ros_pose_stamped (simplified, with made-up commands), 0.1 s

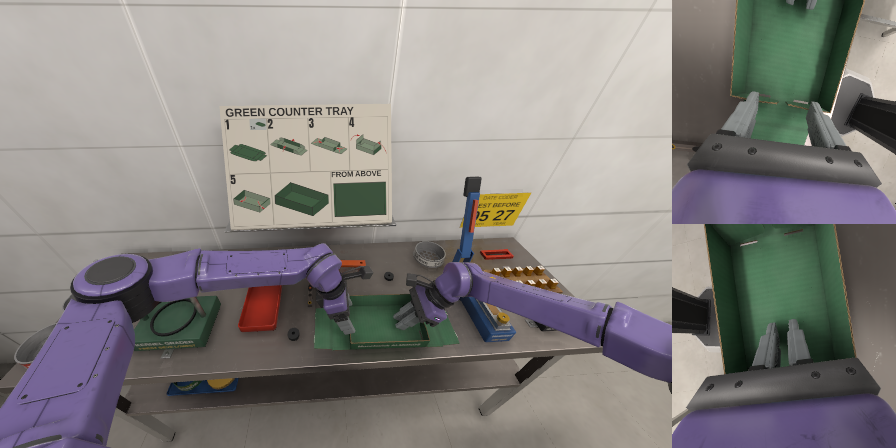R 512 -122 19, -9 55 -83, 99 17 1, 16. L 486 27 57, 6 -31 -95, -99 -17 -1, 68. Base. Camera 131 12 627, 79 10 -60, 13 -99 0
right_pose: {position: {x: 0.5121, y: -0.1215, z: 0.0193}, orientation: {x: -0.616, y: -0.731, z: -0.193, w: 0.222}}
right_gripper: {position: 0.0162}
left_pose: {position: {x: 0.4860, y: 0.0267, z: 0.0567}, orientation: {x: 0.755, y: -0.636, z: 0.124, w: 0.099}}
left_gripper: {position: 0.0680}
base: {forward: 0.0000, left: 0.0000, turn_left: 0.000}

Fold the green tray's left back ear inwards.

right_pose: {position: {x: 0.5126, y: -0.1215, z: 0.0074}, orientation: {x: -0.617, y: -0.731, z: -0.188, w: 0.222}}
left_pose: {position: {x: 0.4895, y: 0.0261, z: 0.0478}, orientation: {x: 0.756, y: -0.636, z: 0.119, w: 0.102}}
left_gripper: {position: 0.0606}
